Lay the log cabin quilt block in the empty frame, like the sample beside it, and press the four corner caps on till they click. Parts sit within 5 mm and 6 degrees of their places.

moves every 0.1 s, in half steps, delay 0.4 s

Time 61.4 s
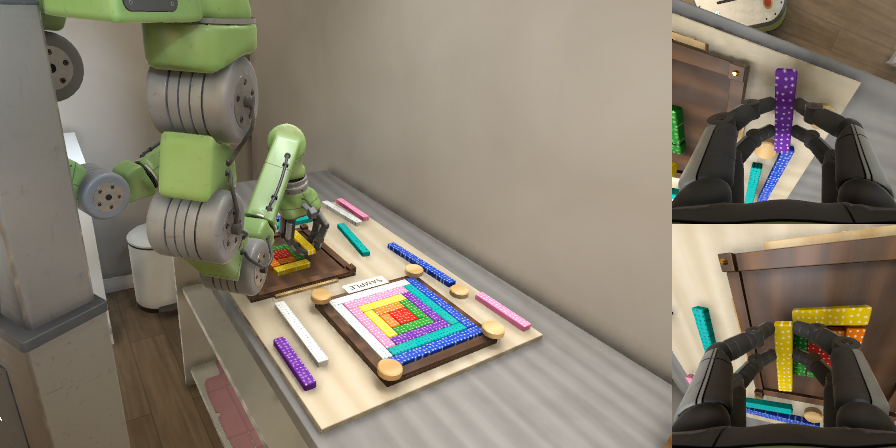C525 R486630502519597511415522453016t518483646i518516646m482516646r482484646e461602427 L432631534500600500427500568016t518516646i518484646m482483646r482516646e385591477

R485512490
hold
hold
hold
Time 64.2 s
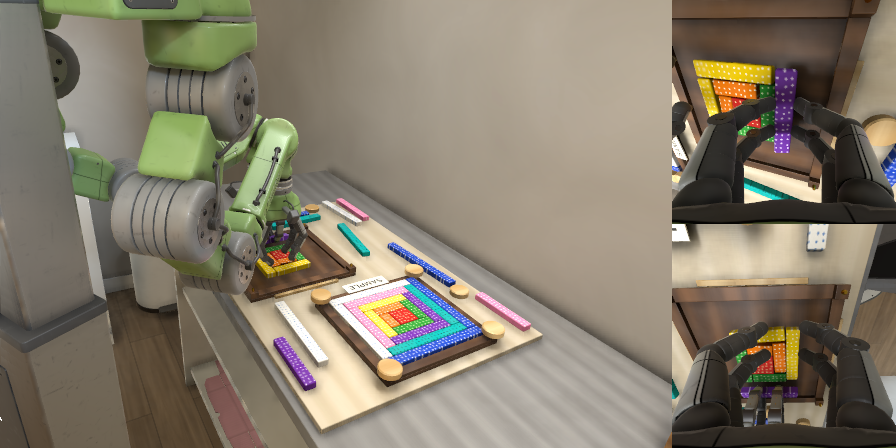C525 R474626485500600500414500450033t518475646i518525646m482525646r482475646e458590414 L464632518511597479449524583016t518516646i518484646m482483646r482516646e399589484

L498512496e498518499
L500512493e499514497
L503506492e499504497
L503504492e499502497
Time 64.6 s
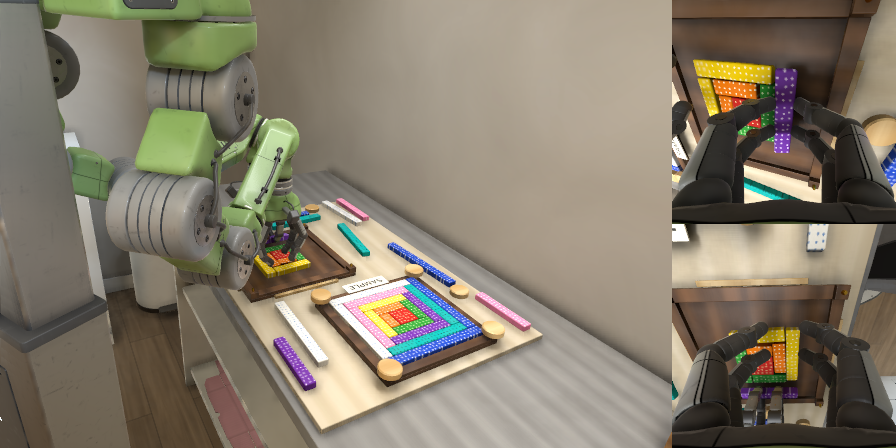C525 R474626485500600500414500450033t518475646i518525646m482525646r482475646e458588414 L464632518511597479449524583016t518516646i518484646m482483646r482516646e399589484

L502500494
hold
hold
hold
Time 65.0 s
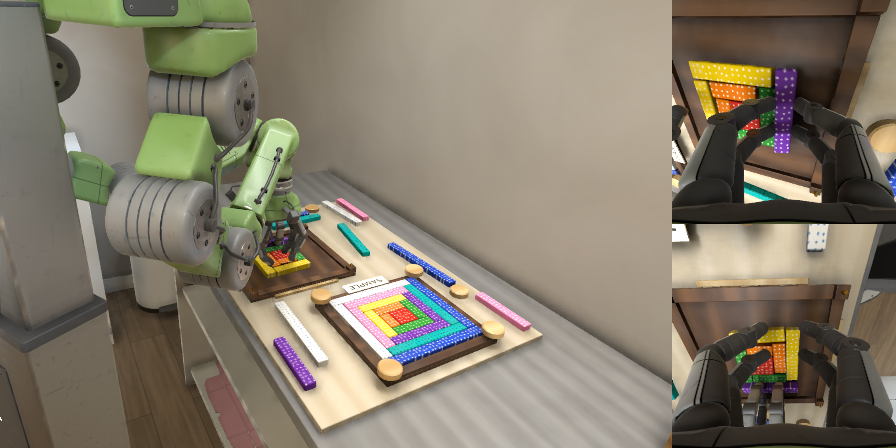C525 R474626485500600500413500450033t518475646i518525646m482525646r482475646e458589414 L465635517511597479449524583016t518517646i518484646m482483646r482516646e399591484

L499500497t500495499i500508497m500507498r500493498
Lt500501500i500501500m500501500r500499500
Li500499500m500499500r500501500
Lt500501500i500498500m500498500r500501500
Lt500501500i500498500m500498500r500501500
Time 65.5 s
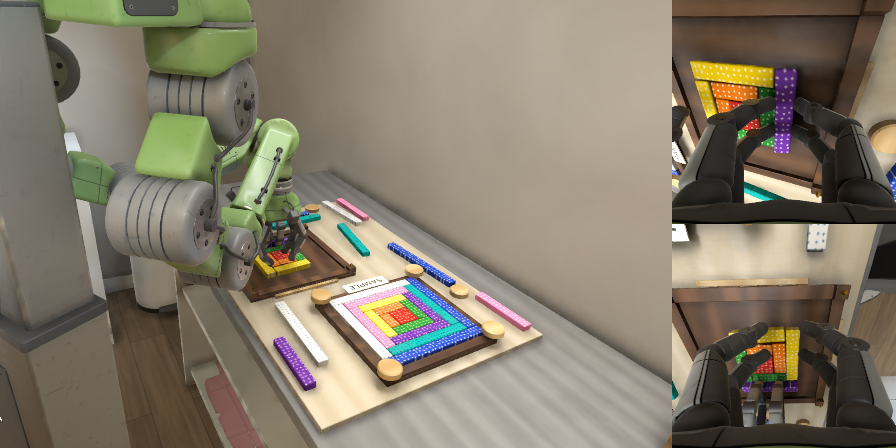C525 R474626485500600500414500450033t518475646i518525646m482525646r482475646e458589414 L465634516511597479449524583017t518517646i518484646m482483646r482516646e399591484

L498498499t500502500i500497500m500497500r500502500
L499486497507502504500t500509500i500491500m500490500r500511500
L499472497516500508500i500490500r500510500
L501462496524500511500m500493500
L501458496527500513500t500503500m500497500
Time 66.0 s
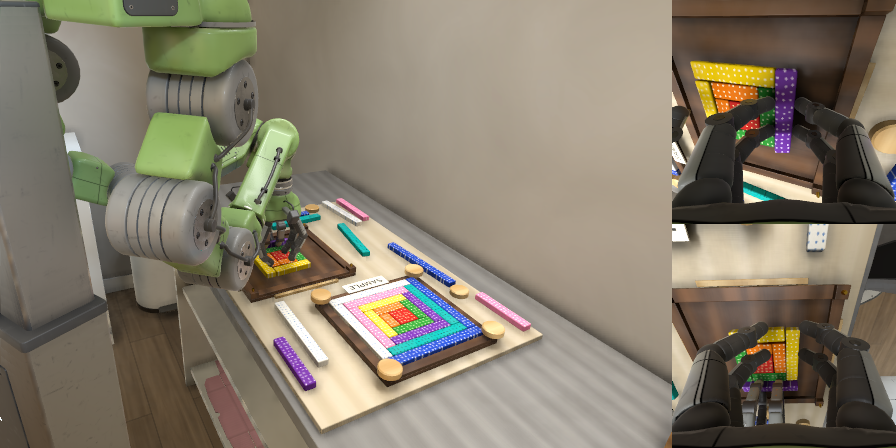C525 R474626485500600500414500450033t518475646i518525646m482525646r482475646e458589414 L465635516511597479449524583021t518519646i518482646m482481646r482518646e399591484

L501464496523500513500m500499501
L501474498516500508500r500501500
hold
L498496499
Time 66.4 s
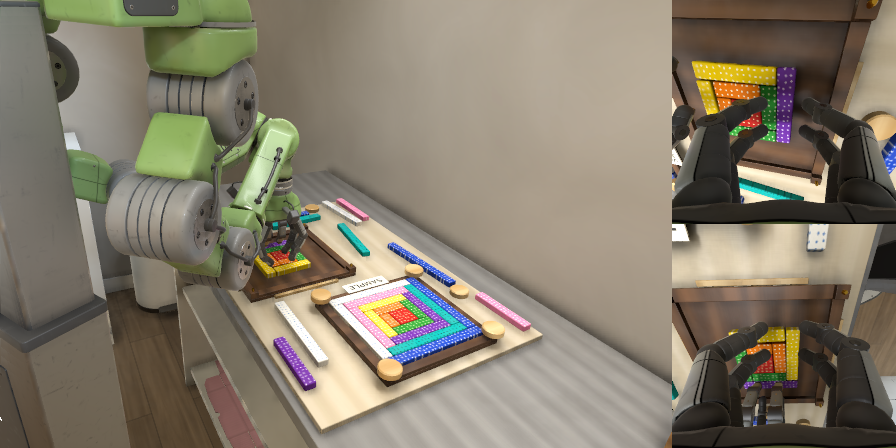C525 R474626485500600500414500450033t518475646i518525646m482525646r482475646e458589414 L465631516508599486448516584037t518527646i518474646m482473646r482527646e399589482

hold
hold
B499498496
B497491484
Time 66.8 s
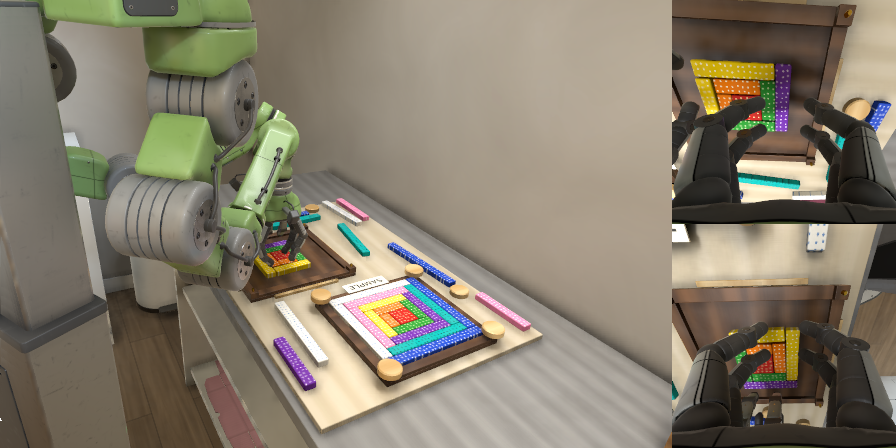C525 R474626485500600500414500450033t518475646i518525646m482525646r482475646e458589414 L465625516501600500448500585042t518529646i518471646m482471647r482529646e401585480

B494481466
B490471449
B487464437
B485460431
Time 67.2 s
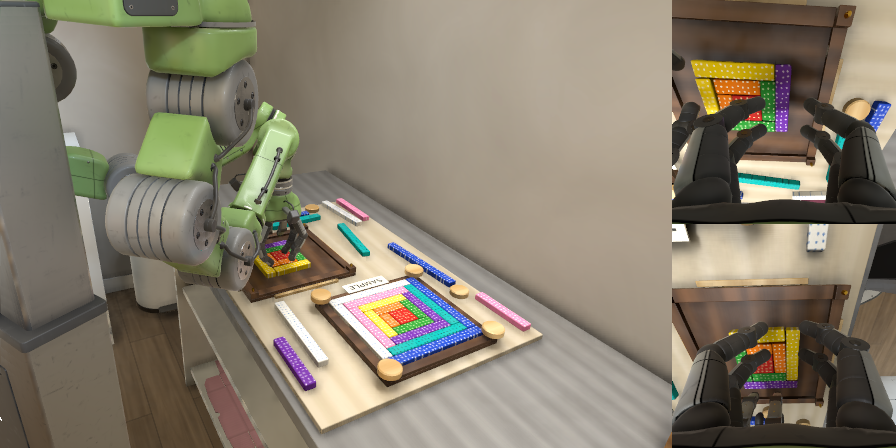C525 R475626485500600500413500450033t518475646i518525646m482525646r482475646e458589413 L465625516501600500448501586042t518529646i518471646m482471647r482529646e401585480

L501498496502500501500 B485460430
B486464435
B489471446
B492480462
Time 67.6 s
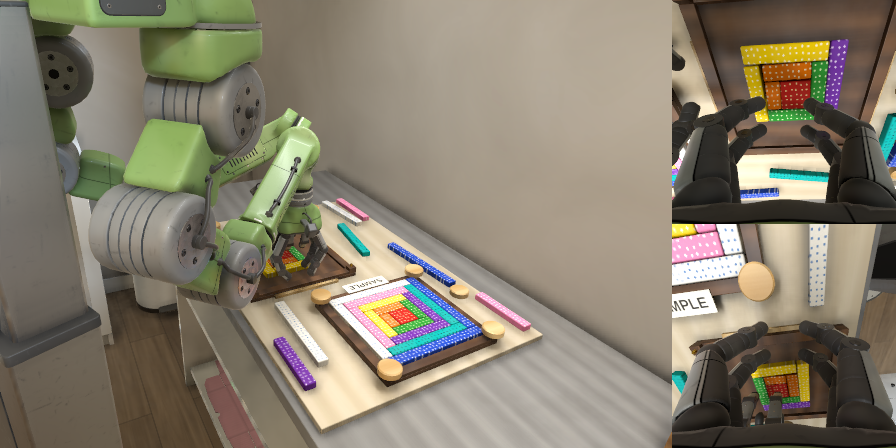C525 R488626467500600500408500461033t518475646i518525646m482525646r482475646e463589398 L483625499501600499459501591042t518529646i518471646m482471647r482529646e415585471

B496490480
hold
hold
hold
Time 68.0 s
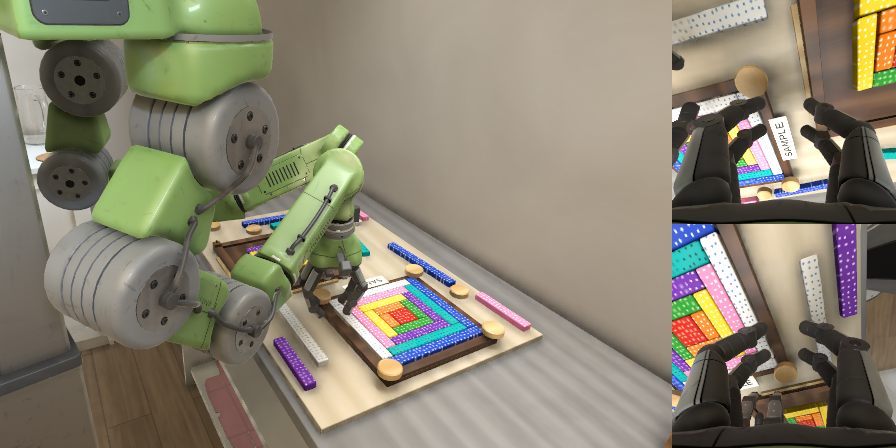C525 R505626436500600501402500479033t518475646i518525646m482525646r482475646e467589375 L506625469500600501477499597042t518529646i518471646m482471647r482529646e433585455

hold
hold
hold
hold
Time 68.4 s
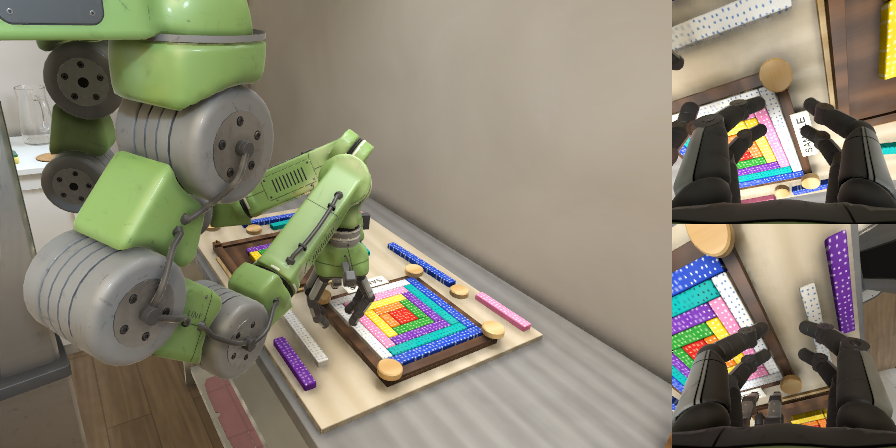C525 R507626432500600500402500482033t518475646i518525646m482525646r482475646e467589371 L509625465500600500480500598042t518529646i518471646m482471647r482529646e436585452

hold
hold
R483498489500492500500 L492498519t500497500i500503500m500504500r500496500
R467498471500484500500 L484498539t500498500m500505499r500496499
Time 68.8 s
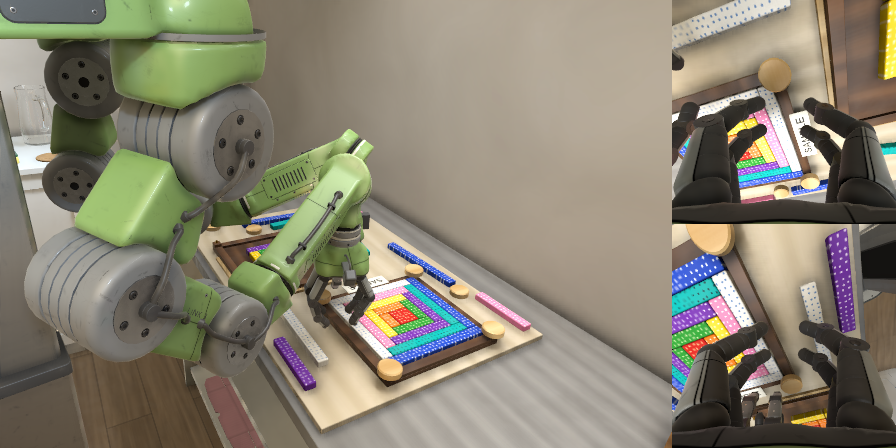C525 R507626432500600500402500482033t518475646i518525646m482525646r482475646e467589371 L509625464500600500480500598042t518529646i518471646m482471647r482529646e436585452

R439500448500470500500 L468498574t500494499i500509499m500510498r500490498
R420504433500460500500 L453498603t500501500i500499500m500501500r500500501
R423518435498460499500 L437498624t500496499i500505499m500505499r500495499
R439534450498470499500 L428500627t500500501i500498501m500497501r500503501
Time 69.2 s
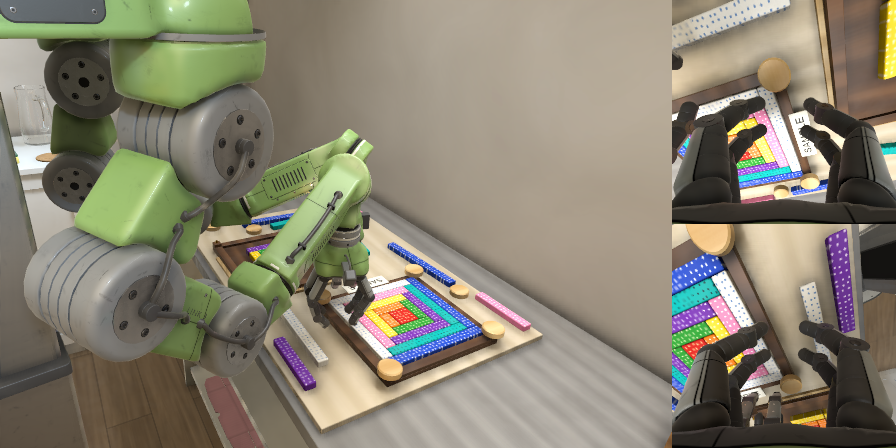C525 R507626432500600500402500482033t518475646i518525646m482525646r482475646e467589370 L509625465500600500480500598042t518529646i518471646m482471647r482529646e436585453

R465544472499482502500e485512457 L417502625
R486542488 L409500620i500498501r500503501
R497528498 L397500612
L391498603
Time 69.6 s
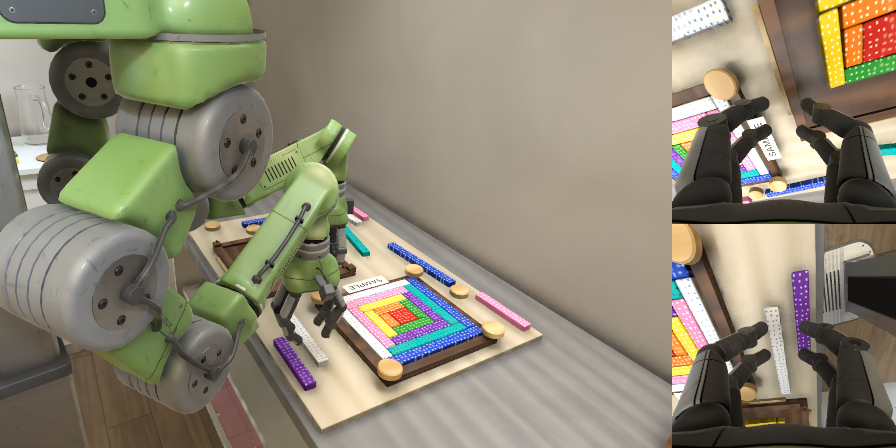C525 R492627420501600501409501458033t518475646i518525646m482525646r482475646e459589354 L500625485501600499480501598034t518525646i518476646m482478646r482523646e432585458

L385498592
L383500579
L401502559
L426504540
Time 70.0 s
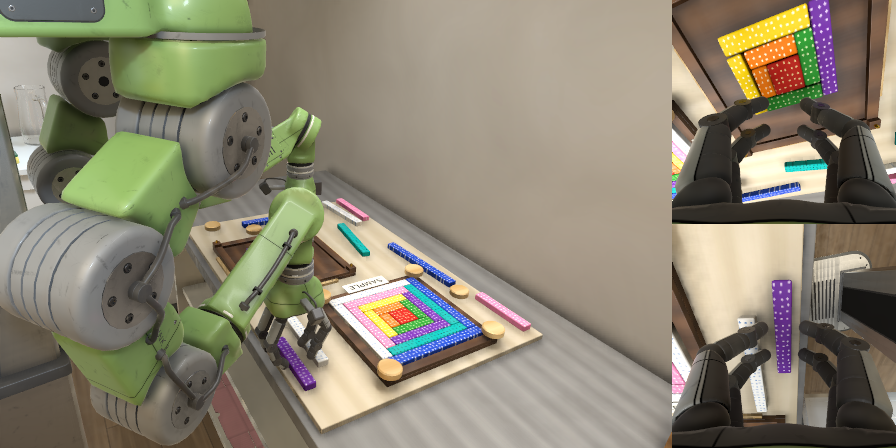C525 R488635416500600500413500451033t518475646i518525646m482525646r482475646e457591348 L485625507501600499480501598034t518525647i518475647m482476646r482525646e425584463

L458504520
L484504506
hold
hold
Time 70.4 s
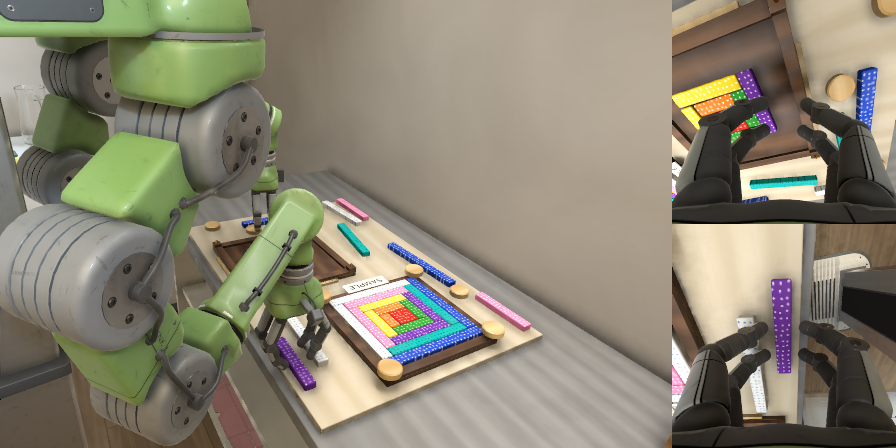C525 R488635416500600500413500451033t518475646i518525646m482525646r482475646e457591348 L460625526501600499480501598034t518525647i518475647m482476646r482525647e418583465

hold
R499512497t500502500i500498500m500498500r500502500
R501524496t500507500i500492500m500492500r500507500
R501520496t500501500i500498500m500498500r500502500
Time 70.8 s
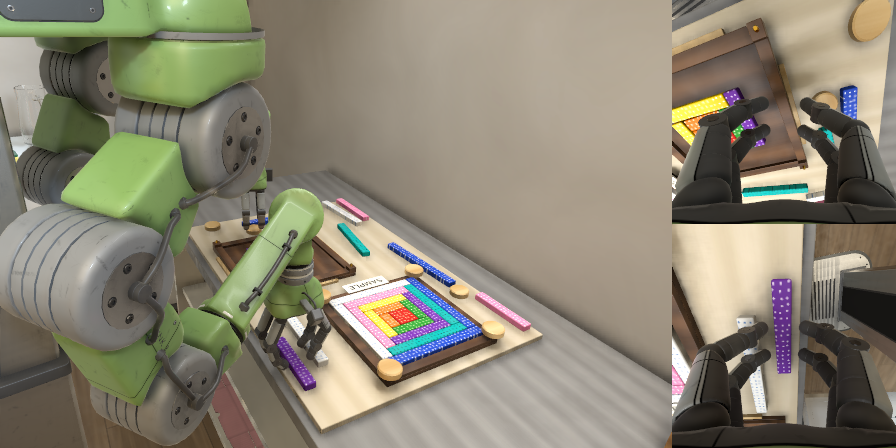C525 R488635416500600500413500451033t518475646i518525646m482525646r482475646e457591348 L455626529500600500480500598034t518525647i518475647m482476646r482525647e417583465

Rt500504499i500492498m500492498r500508498
Rt500503500i500497500m500497500r500503500
Ri500496501m500496501r500503501
Rt500503501i500497501m500502501r500497501
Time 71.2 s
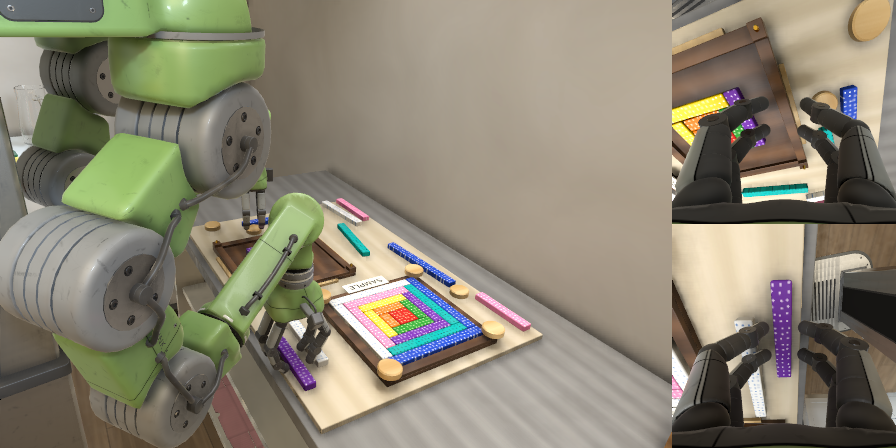C525 R488637416500600500413500451031t518476646i518524646m482524646r482476646e457593348 L455626529500600500480500598034t518525647i518475647m482476646r482525647e417583465

R498496499t500501500i500497499m500497499r500503499
R498478499t500505498i500491496m500490496r500509497
R499456502t500510495i500486493m500485494r500516494
R500442519i500486494
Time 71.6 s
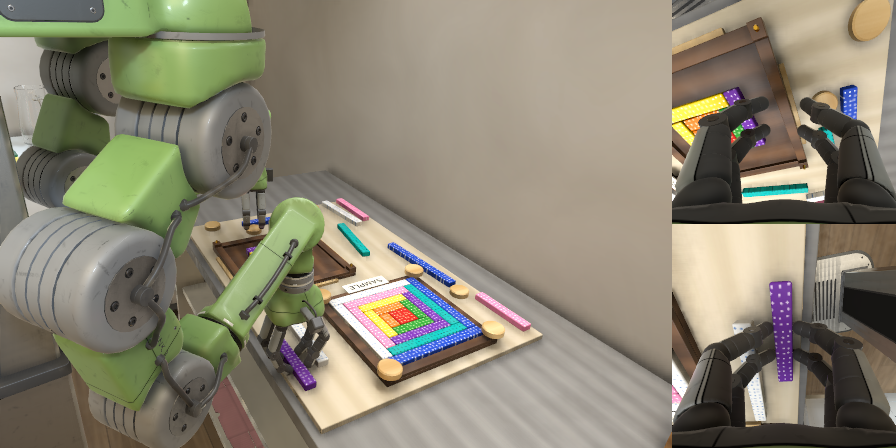C525 R488638416500600500413500451020t518481646i518518646m482518646r482482646e456593348 L455626529500600500480500598034t518525647i518475647m482476646r482525647e417583465

R500444540t500510496i500487495
R500466577498500503500r500513495
R499486610497500505500
R500496634497500505500
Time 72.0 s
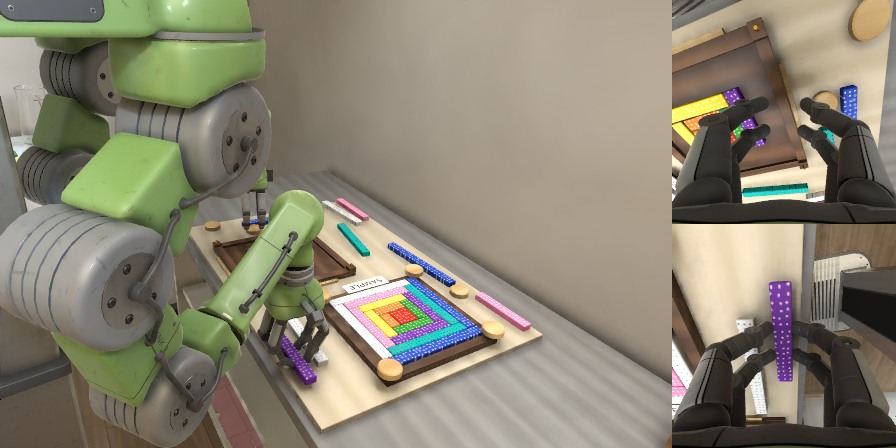C525 R488634416500600500413500451017t518482646i518515646m482516646r482483646e457591348 L455626529500600500480500598034t518525647i518475647m482476646r482525647e417583465

R500498641498498506500e543486631 Le500502500
R501498644498498506500e537476632 Le501490503
R500498641499500504500e533472632 L498498499
R499498643499500504500e529474634
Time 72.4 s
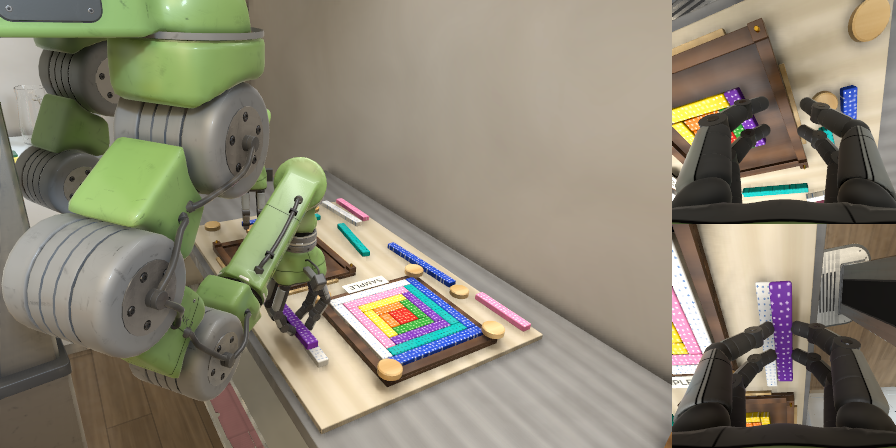C525 R488627430498600498413498451016t518483646i518515645m482516645r482483646e464587362 L455626529500600500480500598034t518525647i518475647m482476646r482525647e417583465

R499498643501500506500e527472633
R500498639501500506500
R500498634501500506500
R501498625501500506500
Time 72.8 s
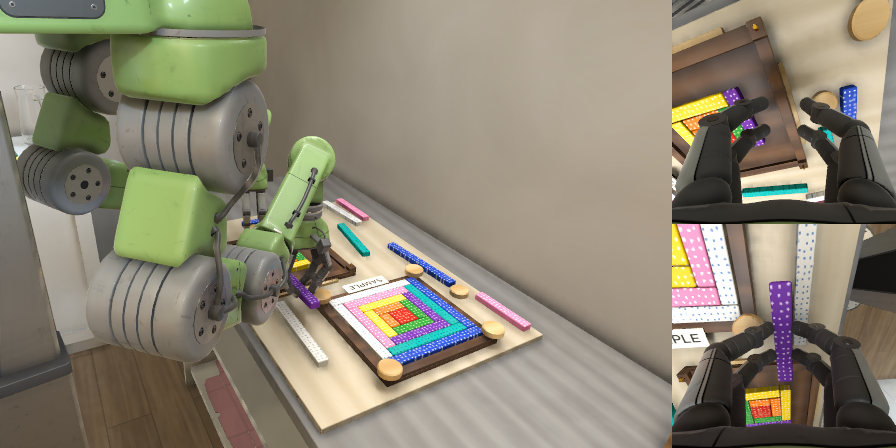C525 R488627455495600495414493450016t518483646i518515645m482516645r482483646e472583390 L455626529500600500480500598034t518525647i518475647m482476646r482525647e417583465

R502500621
R500504605502502504500
R500514587502500504500
R502522559
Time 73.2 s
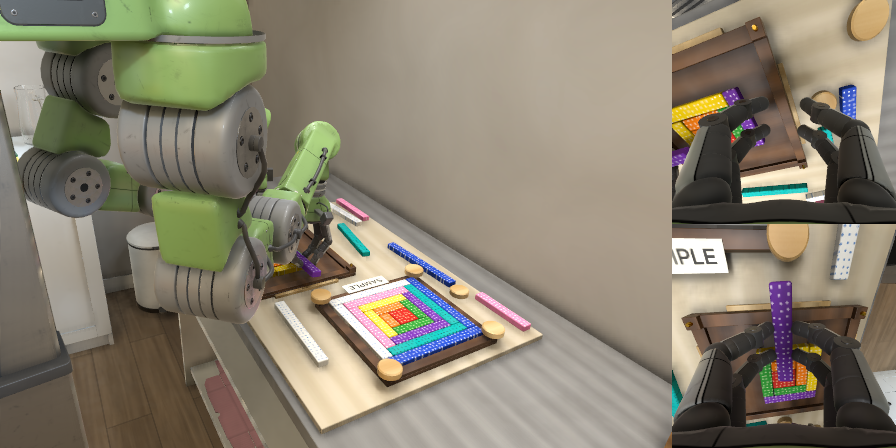C525 R488627487490599492414488450016t518483646i518515645m482516645r482483646e477576417 L455626529500600500480500598034t518525647i518475647m482476646r482525647e416583465

R500524529
R500518507504502501500
hold
hold
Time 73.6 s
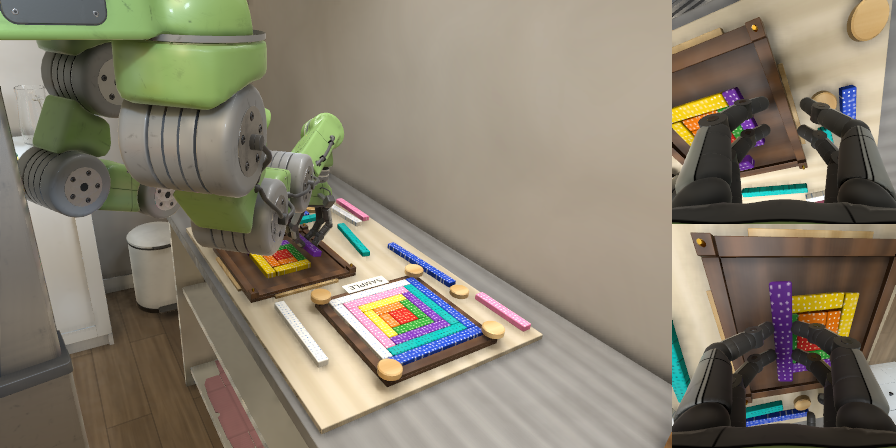C525 R488628509487599490415484451016t518483646i518515645m482516645r482483646e481565439 L455626529500600500480500598034t518525647i518475647m482476646r482525647e416583464

hold
hold
hold
hold
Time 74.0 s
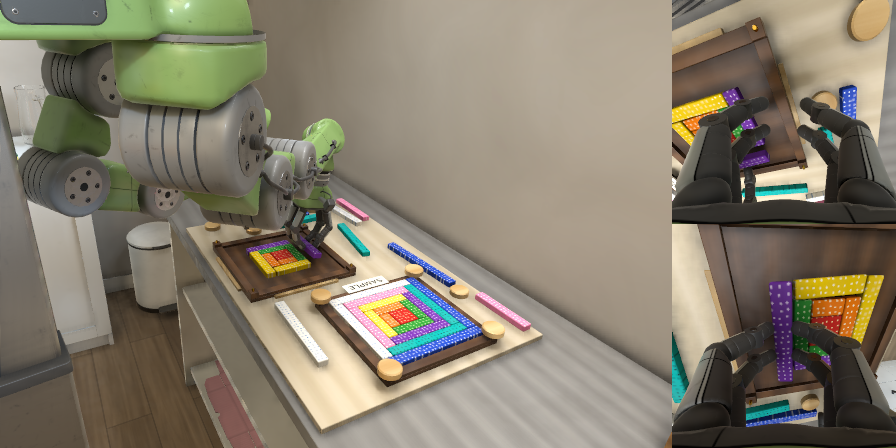C525 R488632513486599491414484451016t518483646i518515645m482516645r482483646e481563443 L455626529500600500480500598034t518525647i518475647m482476646r482525647e416583464

hold
hold
R499504494t500505498i500493498m500493498r500508498
R497512493500502500500t500501500i500499500m500499500r500501500
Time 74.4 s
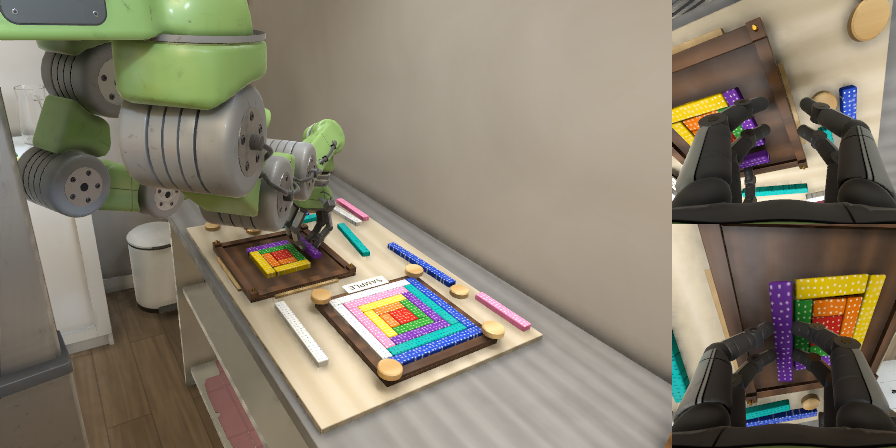C525 R488632513487599492414484451016t518483646i518515645m482516645r482483646e481563443 L455626529500600500480500598034t518525647i518475647m482476646r482525647e416583464

R494512491t500499500i500501500m500501500r500499500
R493506493t500499500i500501500m500501500r500499500
R494502494t500498500i500502500m500502500r500498500
R498496496t500497500i500502500m500502500r500497500
R501484496t500496500i500504500m500504500r500496500
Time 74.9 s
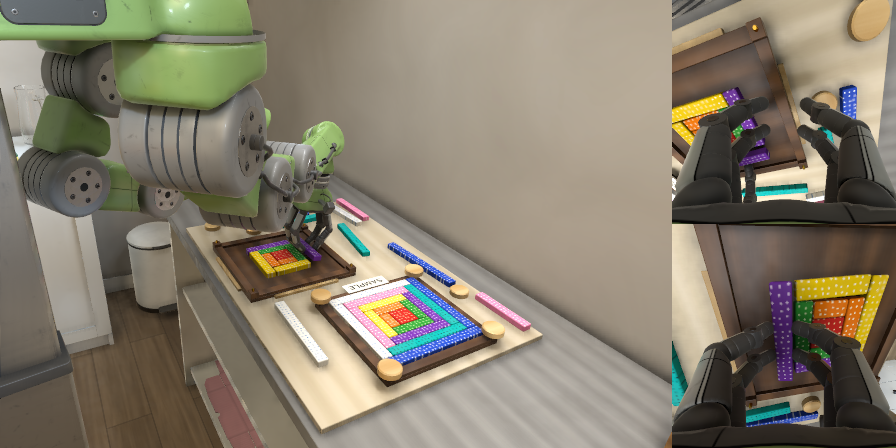C525 R488634513486599492414484452018t518482646i518516646m482517646r482483646e481564442 L455626529500600500480500598034t518525647i518475647m482476646r482525647e416583464

R503470495i500505500m500505500r500496500
R515462488501500498500t500498500i500505500r500497500
R533462479502500497500t500498500m500503500r500497500
R565474464503500495500
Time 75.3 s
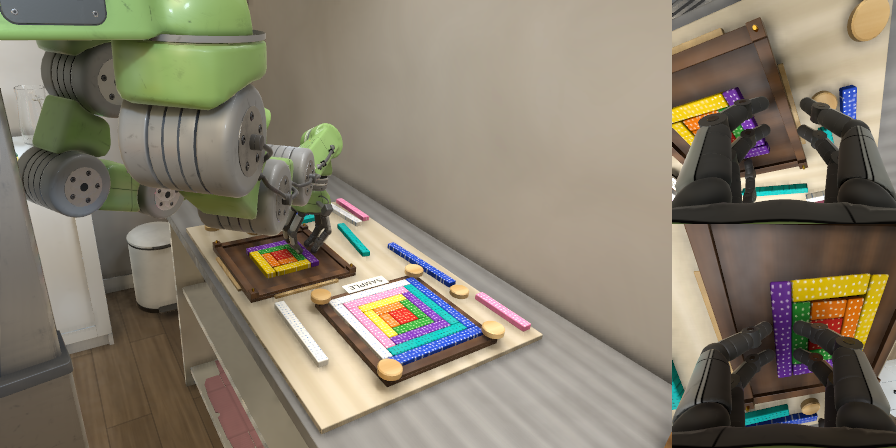C525 R487634512486599492414484452022t518480646i518518646m482519646r482480646e481565442 L455626529500600500480500598034t518525647i518475647m482476646r482525647e416583464

R592490451503500495500i500501500
R610500443504500493500
R616500440503498492500
R617500438503498492500
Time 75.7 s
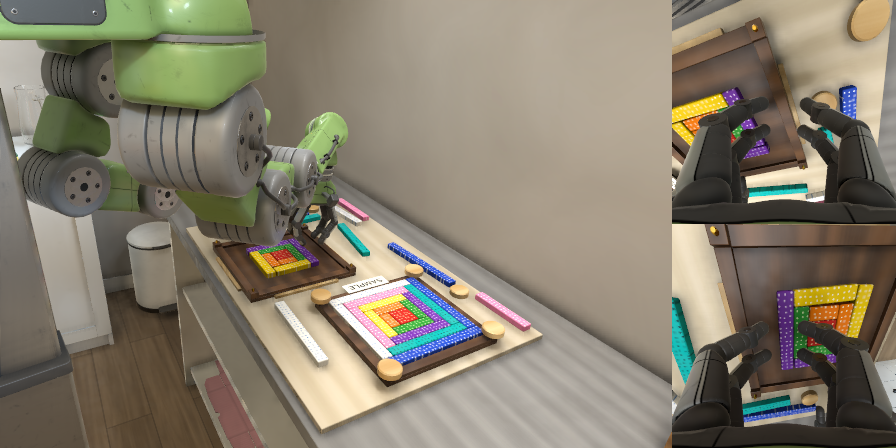C525 R492627510488599493414486451032t518476646i518524646m482524646r482476646e482565439 L455626529500600500480500598034t518525647i518475647m482476646r482525647e416583464

R619498440504498491500
R617498438504500491500
R617498438504500491500
R617498438504500491500
